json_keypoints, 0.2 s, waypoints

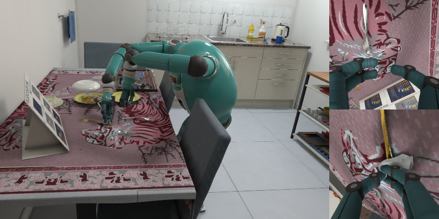R 584 115 28, 13 56 -81, -55 -65 -53, 0, tips 0 -5 146, 12 2 146, -12 3 148. L 516 309 184, 14 2 -99, 51 86 9, 21, tips 0 20 130, 12 -18 130, -12 -18 130. Base. Camera 744 1532 690, -30 -87 -38, -95 31 6
{"right": {"points": [567.8, 47.6, 126.1, 589.0, 121.8, 33.7, 578.1, 108.9, 23.0], "thumb": [0.0, -5.1, 145.8], "index": [11.5, 2.3, 146.5], "middle": [-11.5, 3.4, 148.1]}, "left": {"points": [499.5, 306.8, 302.7, 526.5, 326.9, 185.7, 505.4, 291.4, 182.1], "thumb": [0.0, 20.2, 129.7], "index": [11.5, -18.4, 130.3], "middle": [-11.5, -18.3, 130.3]}, "base": [0.0, 0.0, 0.000]}

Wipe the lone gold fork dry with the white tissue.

{"right": {"points": [562.5, 49.5, 121.7, 584.1, 123.9, 29.6, 573.2, 111.1, 18.8], "thumb": [0.0, 8.0, 139.6], "index": [11.5, -6.8, 142.4], "middle": [-11.5, -9.8, 141.9]}, "left": {"points": [499.5, 306.2, 302.7, 526.7, 326.6, 185.7, 505.2, 290.5, 182.0], "thumb": [0.0, 20.7, 129.7], "index": [11.5, -18.5, 131.2], "middle": [-11.5, -18.5, 131.2]}, "base": [-0.8, 0.2, 0.000]}
